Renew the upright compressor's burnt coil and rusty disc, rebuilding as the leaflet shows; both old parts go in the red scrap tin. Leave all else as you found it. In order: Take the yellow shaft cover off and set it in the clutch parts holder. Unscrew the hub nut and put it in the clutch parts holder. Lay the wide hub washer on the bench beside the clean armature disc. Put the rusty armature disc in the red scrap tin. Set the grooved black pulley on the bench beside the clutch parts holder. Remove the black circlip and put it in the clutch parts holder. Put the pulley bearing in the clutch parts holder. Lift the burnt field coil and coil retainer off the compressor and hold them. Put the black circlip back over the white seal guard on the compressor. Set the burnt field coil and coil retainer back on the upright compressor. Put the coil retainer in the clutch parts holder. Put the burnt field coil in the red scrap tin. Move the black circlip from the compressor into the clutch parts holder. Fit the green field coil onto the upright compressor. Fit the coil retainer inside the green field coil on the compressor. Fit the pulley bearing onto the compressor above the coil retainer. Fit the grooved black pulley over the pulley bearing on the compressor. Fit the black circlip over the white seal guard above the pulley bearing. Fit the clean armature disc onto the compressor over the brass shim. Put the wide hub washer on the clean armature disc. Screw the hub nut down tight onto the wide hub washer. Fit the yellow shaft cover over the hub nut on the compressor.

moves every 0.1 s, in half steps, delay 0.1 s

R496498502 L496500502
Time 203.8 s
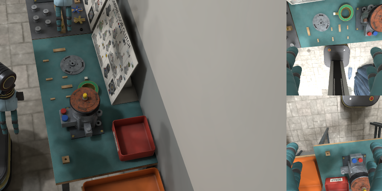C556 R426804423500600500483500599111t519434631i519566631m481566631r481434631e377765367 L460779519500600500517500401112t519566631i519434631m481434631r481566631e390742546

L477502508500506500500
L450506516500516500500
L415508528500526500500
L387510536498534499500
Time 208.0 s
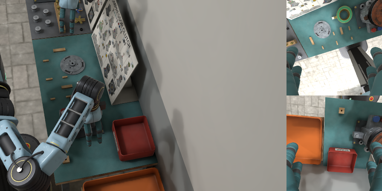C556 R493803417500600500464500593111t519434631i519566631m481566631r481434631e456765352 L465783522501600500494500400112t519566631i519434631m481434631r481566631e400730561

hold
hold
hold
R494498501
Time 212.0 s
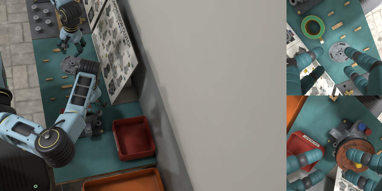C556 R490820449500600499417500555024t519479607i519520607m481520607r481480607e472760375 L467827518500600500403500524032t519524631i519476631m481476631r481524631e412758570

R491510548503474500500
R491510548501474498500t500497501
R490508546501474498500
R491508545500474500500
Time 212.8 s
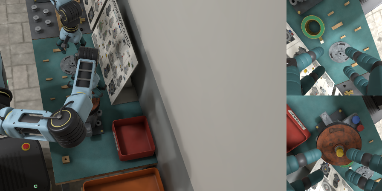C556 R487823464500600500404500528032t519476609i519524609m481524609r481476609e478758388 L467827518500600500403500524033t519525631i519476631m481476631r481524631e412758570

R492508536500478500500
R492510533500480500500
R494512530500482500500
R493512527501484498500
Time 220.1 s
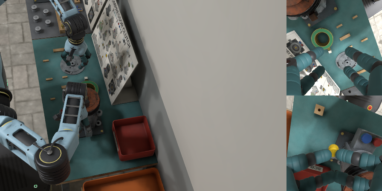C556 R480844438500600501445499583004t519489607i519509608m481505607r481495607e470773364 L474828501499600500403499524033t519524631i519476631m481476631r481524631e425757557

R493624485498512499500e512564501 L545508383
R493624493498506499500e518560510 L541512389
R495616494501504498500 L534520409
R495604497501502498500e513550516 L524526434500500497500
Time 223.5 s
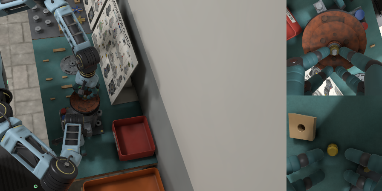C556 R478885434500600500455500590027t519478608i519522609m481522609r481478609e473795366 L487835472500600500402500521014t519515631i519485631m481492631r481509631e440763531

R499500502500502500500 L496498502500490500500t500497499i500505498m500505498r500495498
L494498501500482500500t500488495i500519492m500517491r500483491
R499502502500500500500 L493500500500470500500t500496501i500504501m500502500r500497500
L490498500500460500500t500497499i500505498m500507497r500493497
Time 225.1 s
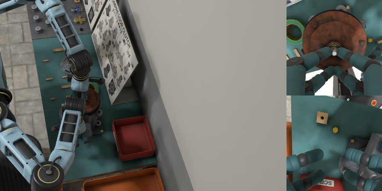C556 R480853432500600501452499588027t519478608i519522609m481522609r481478609e466787358 L481835467500600500505500400007t518511630i519489630m481495630r481505630e435752522

R553404452497460500500 L507500483501368498500e507510483
R559404446499456502500 L510500485501368498500e511516488
R561404445499456502500 L514498488501368498500e513520492
R557410447500458500500 L517498493498366499500e514524498
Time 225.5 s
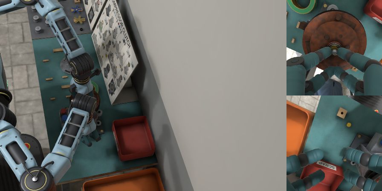C556 R490836423500600501433499574027t519478608i519522609m481522609r481478609e461784353 L483835464500600501576501435007t518511630i519489630m481495630r481505630e435752518

R538438463498470499500 L519500497498366499500e513524499
R518468481 L519500501498366499500e511518495
L519500504500366500500e511518495
R499496502 L519498508500366500500e510518500
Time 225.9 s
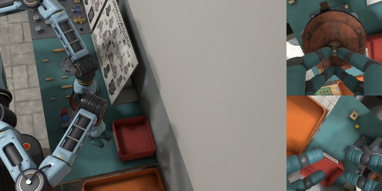C556 R496826417500600501421499562027t519478608i519522609m481522609r481478609e458783352 L486835463500600500599500511007t518511629i519488630m481495630r481505630e437756517

L515500513501368498500e507514500
L513500516501368498500e505512506
L511498520501368498500e502504504
L507498522500366500500e503504509
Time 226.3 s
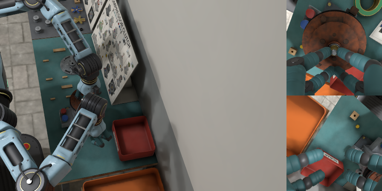C556 R496826417500600500421500562027t519478608i519522609m481522609r481478609e459783352 L490835465500600500561500579007t518511629i519488630m481495630r481505630e438758518

L503500524500366500500e498496506
L498500523500374500500i499531481e495490504
L497500518500412500500i499531481
Li499531481
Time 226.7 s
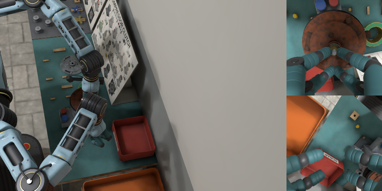C556 R496826417500600500422500562027t519478608i519522609m481522609r481478609e459783352 L491835468500600500487500599007t518511629i519488630m481495630r481505630e438757519

Li499531480
Li499531481
Lt501482491i499531480
Rt500499501i500501501r500500501 L496500502501500498500i499531480
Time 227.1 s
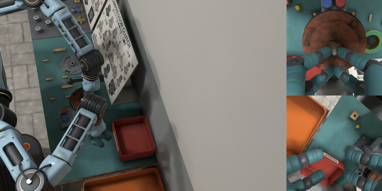C556 R496826417500600500422500562027t519478608i519522609m481522609r481478609e459783352 L491835469500600500476500597007t518511629i519488630m481495630r481505630e437756519

Rt500490508i500509508m500509508r500491508 Li499531480
Rt500471517i500533517m500533517r500467517 Li499531480
Rt500451514i500558511m500559511r500442511 L496500502500500500500i499531480
Rt500440497i500562497m500562497r500438497 Li499531480
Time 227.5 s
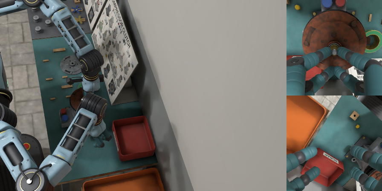C556 R496826417500600500422500562080t519451625i519548625m481548625r481452625e459783352 L491835469500600500475500597007t519511629i519488630m481495630r481505630e437756519

Ri500543490m500543490r500457490 Li499531480
Ri500524487m500524487r500476487 Lm500530478r500470478
Rt500491494r500489493 Lm500529478r500471478
Rt500495496m500506495
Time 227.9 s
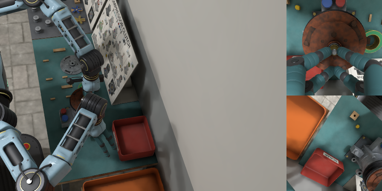C556 R496826417500600500422500562111t519410616i519589617m481590617r481411617e459783352 L491835469500600500475500597007t519511629i519488630m481495630r481505630e437756519

Ri500505496 Lm500528478r500472478
Rt500507504i500493504m500493504r500506504 Lt500486494i500524486m500522485r500478485
Rt500513509i500487509m500487509r500514509 L496500502500504500500t500495498i500509496m500507496r500493496
Rt500513508i500487508m500487508 L497500500500514500500t500501500i500499500m500498501r500503501
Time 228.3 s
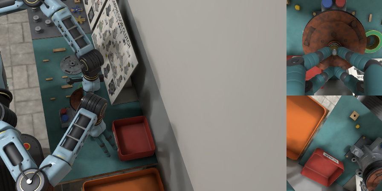C556 R496826417500600500422500562111t519412617i519589617m481588618r481408615e459783352 L491835469500600500475500597007t519511630i519488630m481495630r481505630e437756519

Rt500512508i500488508m500488508r500511507 L497500493500554500500t500503500i500497500m500496501r500504501
Rt500500499i500499500m500499500r500502501 L496500485500596500500t500505500i500496500m500494500r500505500
Rt500509505i500487506m500487506r500515507 L492500480500628500500t500507501i500495500m500489500r500510500
Rt500503502i500497502m500497502r500506504 L489498480498640499500t500504501i500495500
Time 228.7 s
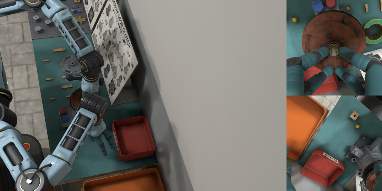C556 R496826417500600500421500562111t519422624i519577625m481577625r481421623e459783352 L490835467499600500523500597017t519516630i519483630m481489630r481511630e439759520

Rt500511505i500483507m500483507r500516507 L485498482498642499500i500498501r500507501
Rt500522507i500465508m500465508r500534508 L481498485498642499500
Rt500498499i500503498m500503498r500498499 L479500488500642500500
Rt500492497i500512495 L477500494500642500500i500501500
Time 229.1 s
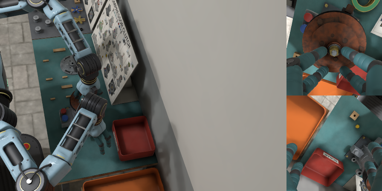C556 R496826417500600500422500562099t519439631i519554633m481553633r481444632e459783352 L488835464500600500589500545021t519518631i519481631m481482631r481518631e441763522

Rm500521493 L477500498500642500500
L475498504498642499500
L475498507498642499500e503512524
L476498513500642500500e501512527
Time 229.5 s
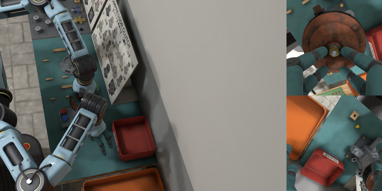C556 R496826417500600500422500562111t519426626i519573626m481574627r481427626e459783352 L484835464500600500592500461021t519518631i519482631m481482631r481518631e441766526

L480500515500642500500e502514526
L483500520500642500500
L490498522500642500500
L491500523500642500500
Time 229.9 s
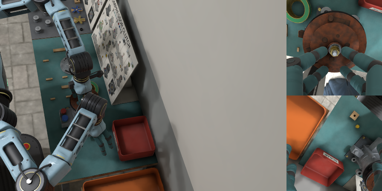C556 R496826417500600500422500562111t519426626i519574626m481574626r481426626e459783352 L481835466500600500530500405021t519518631i519482631m481482631r481518631e441768531

L498498523500642500500
L501500523500642500500
L507498522500642500500
L511500520500642500500
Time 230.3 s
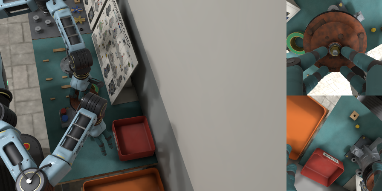C556 R496826417500600500422500562111t519426626i519574626m481574626r481426626e458783352 L482835470500600500456500410021t519518631i519482631m481482631r481518631e442771534

L516500516500642500500
L518500513500642500500e504514498
L518500505500642500500
L519498501500634500500
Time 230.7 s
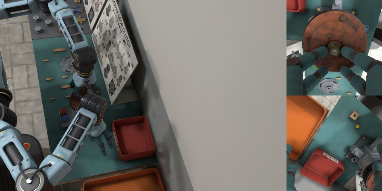C556 R496826417500600500422500562111t519426626i519574626m481574626r481426626e458783352 L485835472500600500403500475021t519518631i519482631m481482631r481518631e442775536

L513498499500594500500
hold
hold
hold
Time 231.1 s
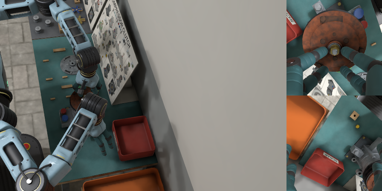C556 R496826417500600500422500562111t519426626i519574626m481574626r481426626e458783352 L487835472499600500404499527021t519518631i519482631m481482631r481518631e443777535

hold
L497500500500508500500t499496501i500505500m500504501r500495500
L497500500500514500500
Lt500496500i500505500m500504500r500495500
Lt500494500i500505500m500505500r500495500
